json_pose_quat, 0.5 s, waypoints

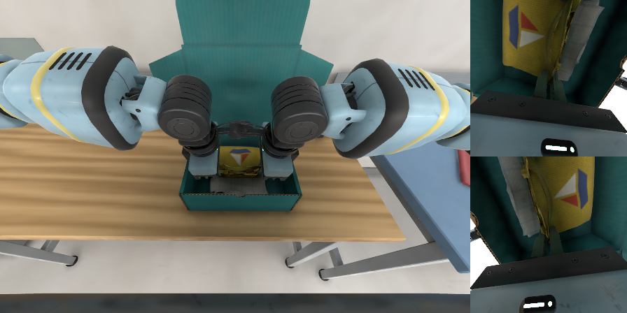R 464 -71 63, 21 8 -97, 98 0 21, 8. L 465 49 61, 18 -10 -98, -98 0 -18, 8. Base. Head 0 50. Camera 222 0 401, 64 0 -77, 0 -100 0
{"right": {"position": [0.464, -0.071, 0.063], "rotation": [0.045, 0.700, 0.705, 0.103], "gripper": 0.008}, "left": {"position": [0.465, 0.049, 0.061], "rotation": [0.032, -0.701, 0.705, -0.099], "gripper": 0.008}, "base": [0.000, 0.000, 0.000], "head": [0.000, 0.871]}

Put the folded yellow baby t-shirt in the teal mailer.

{"right": {"position": [0.454, -0.071, 0.042], "rotation": [0.033, 0.702, 0.706, 0.091], "gripper": 0.004}, "left": {"position": [0.455, 0.049, 0.040], "rotation": [0.019, -0.701, 0.708, -0.087], "gripper": 0.005}}
